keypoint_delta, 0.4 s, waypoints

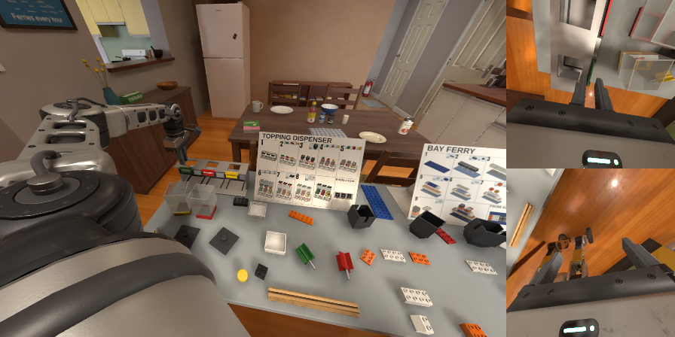R 347 320 -108, 0 100 0, 71 0 -71, 110. L -295 412 587, -1 100 0, -15 0 -99, 16. Base. Head 45 38. Camera 580, 0 61 79, 100 0 0

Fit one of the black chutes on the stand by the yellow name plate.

R500500499 L530410490508500466492500534 B500500500
